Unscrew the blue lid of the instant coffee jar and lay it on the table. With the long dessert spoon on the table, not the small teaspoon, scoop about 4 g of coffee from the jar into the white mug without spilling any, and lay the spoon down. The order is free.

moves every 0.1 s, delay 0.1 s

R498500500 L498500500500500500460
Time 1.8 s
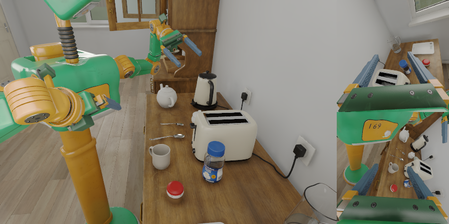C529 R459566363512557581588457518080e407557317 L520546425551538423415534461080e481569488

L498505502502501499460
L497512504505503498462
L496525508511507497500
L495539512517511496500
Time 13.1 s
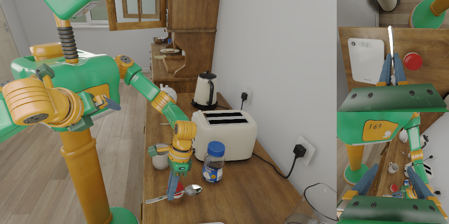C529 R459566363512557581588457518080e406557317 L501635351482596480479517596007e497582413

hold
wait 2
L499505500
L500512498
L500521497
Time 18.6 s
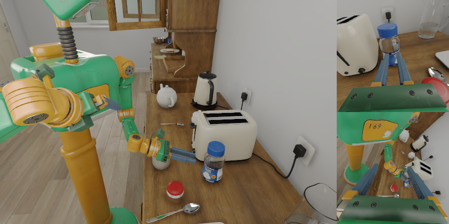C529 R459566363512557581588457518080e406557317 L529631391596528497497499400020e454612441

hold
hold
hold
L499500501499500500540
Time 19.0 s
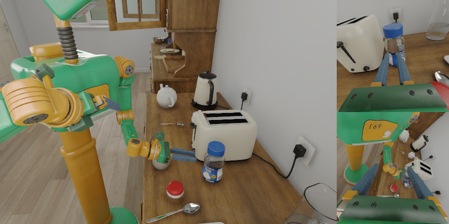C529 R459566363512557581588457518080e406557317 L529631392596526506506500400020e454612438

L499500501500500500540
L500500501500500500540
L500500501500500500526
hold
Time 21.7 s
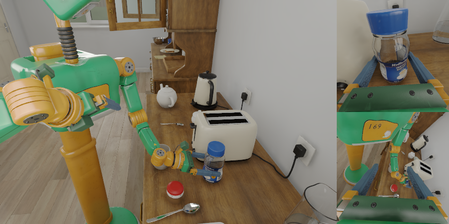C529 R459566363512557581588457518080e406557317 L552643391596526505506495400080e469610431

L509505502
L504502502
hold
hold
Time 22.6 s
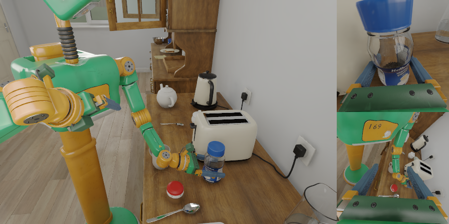C529 R459566363512557581588457518080e406557317 L556645391596526505506495400074e473608428

L499499501500500500490
L499499501500500500490
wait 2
L499497501
R499500501500501501500 L499492500500501500500
R499502501499506506500 L496486498500504501500
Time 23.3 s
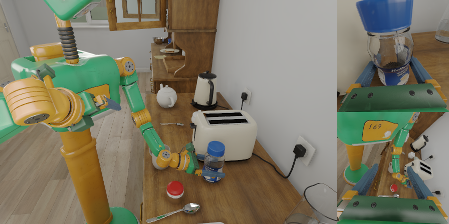C529 R459566363512557581589457518080e406557317 L556644391596526505506496400074e473608429

R499504501497513514500 L491481494501508501500
R499507501496522523500 L486478490502513501500
R500510501495531531500 L481479486503519501500
R502512501495538535500 L478482484504522500500
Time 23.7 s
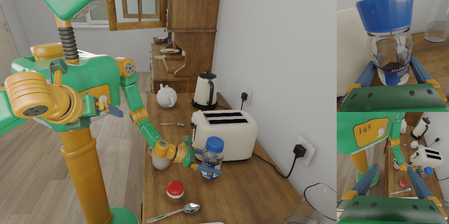C529 R460569363515564575598484494080e404555317 L552637388595529489490498401074e469610437

R504511501495542535500 L477484482504523500500
R506511501496544533500 L475484482503523500500
R507510502496546531500 L473485482503523499500
R508508503497547529500e505478505 L472485482503524498500
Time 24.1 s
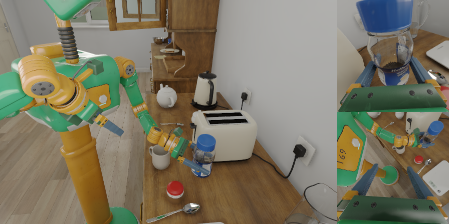C529 R462574363521579558571529435080e403548317 L540629380586530459456504410074e468609451

R510507503498549526500 L471485482502524497500
R511507504499550522500 L470486483502523497500
R512506506499551519500 L469487484502523496500
R514505506500553517500 L466487484501524496500
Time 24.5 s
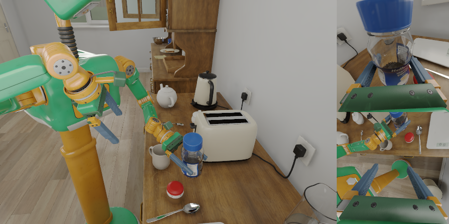C529 R467578364524589537494540408080e406539320 L527623373568528432427511432074e474604463

R516504507500554515500e517473519 L465488484500524495500
R517503508501554511500e519471524 L465488485499524494500
R519501508501555508500 L463488485499524495500
R519501509501554505500 L463489486498523494500
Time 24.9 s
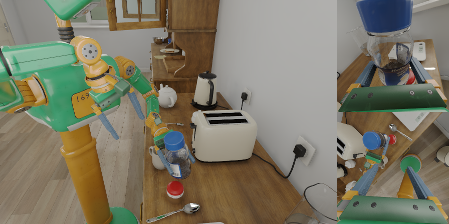C529 R475580367527595515422531446080e414527328 L512618366541523412409518462074e480597469

R519501509501552503500 L464490487497521494500
R516500508501544501500 L469492489498518495500
R511499506501530499500 L478494493499513496500
R505499503501517499500 L487496496499507498500
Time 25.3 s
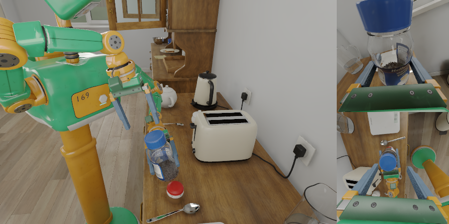C529 R484580370527596495404527511080e424517343 L497614361516517403404526489074e484594470

R500500501501507499500 L494498498
L498499499500501500500
hold
hold
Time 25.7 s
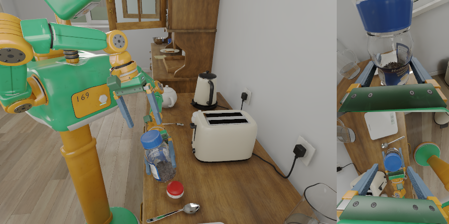C529 R485580370527596493406528521080e425516346 L495614360511516402404527493074e485593469

hold
hold
R497499501 L497500500
hold
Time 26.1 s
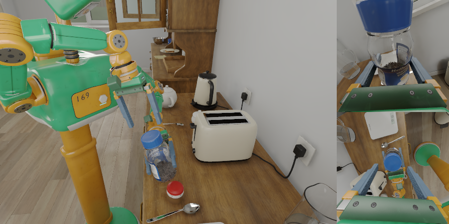C529 R485580371527596493406528521080e425516346 L495614360512516402404527493074e485593470

hold
hold
R498500500
R498501500
R499504500
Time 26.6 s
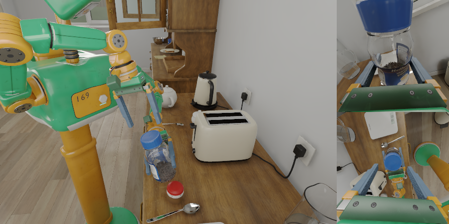C529 R485580371527596493406528521080e425516346 L495614360512516402404527493074e485594469

R501509501
R503517501
R505523500
R506526500
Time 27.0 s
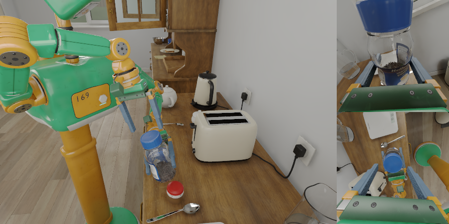C529 R486586371527596493406528521080e427518346 L495614360512516402404527493074e485594469

R506525499
R504518499
R501511499
R499505500
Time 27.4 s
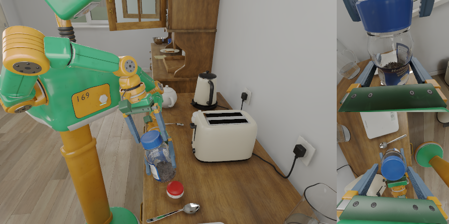C529 R489596371527596493406528520080e432522347 L495614360512516402404527493074e485594469

hold
hold
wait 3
R498499499
hold
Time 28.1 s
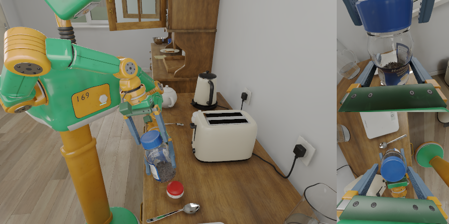C529 R489596371527596493406528520080e433522347 L495614360512516402404527493074e485594469

hold
R499500500
hold
R498500500500500500460
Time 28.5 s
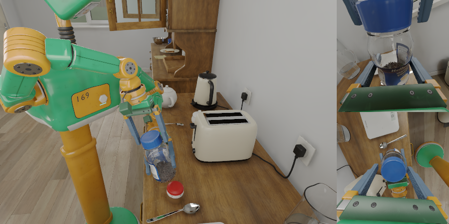C529 R489596370527596493406528520080e433522346 L495614360512516402404527493074e485594469

R497500500500500500460
R498500501500500500460
R498500501500500500490
R498500501500500500490
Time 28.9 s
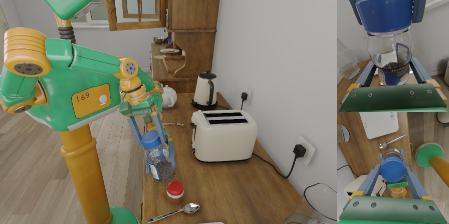C529 R489596370527596493406528520065e433522347 L495614360511516402404526493074e485594469

R498500500500500499490
R498500500500499499500
R499500500499497500500
R499500500497489501500
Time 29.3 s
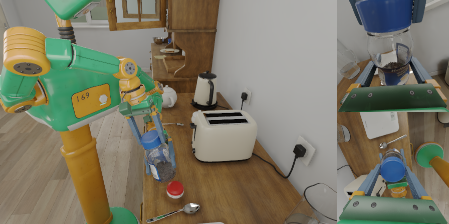C529 R489597370527596493406528520065e432522347 L495614360512516402404527493074e485594469

R498500501494477501500
R498499500490465502500
R498500500487455503500 L497499500501503500500
R498500500486451503500
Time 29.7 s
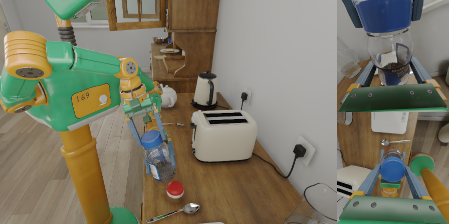C529 R489596370527596493405525479065e433523345 L495614360513516402404526492073e484594469

R498500500486451503500
R497500500487452503500
R497500499487452504500
R497500499486452504500
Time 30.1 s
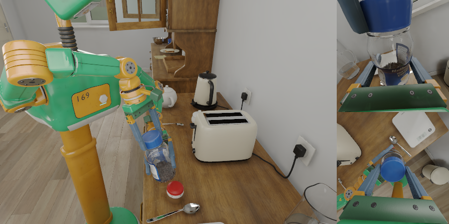C529 R490596371529596493446510417065e434527343 L495614360511517402404526494073e486593469

R497500499485452504500
R497500499485453504500e502504500
R496501499485453505500
R496500498485453505500
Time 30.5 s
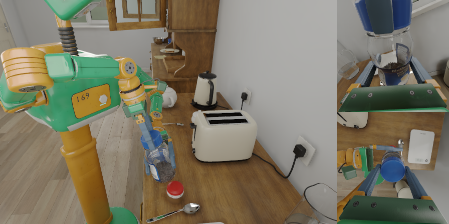C529 R490596371529595494516489402065e434529341 L495614360511516402404526494073e486594469

R497500498484453505500
R497500498484453504500
R497500498484452504500
R497500498484452504500 L499499502
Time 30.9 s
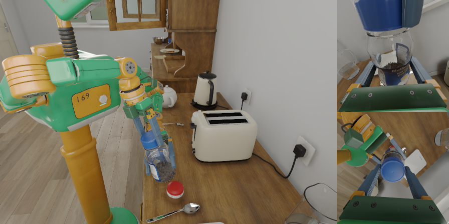C529 R489596371528596494578474443065e435532340 L495614360511517402404526494073e486594469

R497500498485453504500
R497500497485453504500e502501501
R497500497484453504500
R497500497484453504500
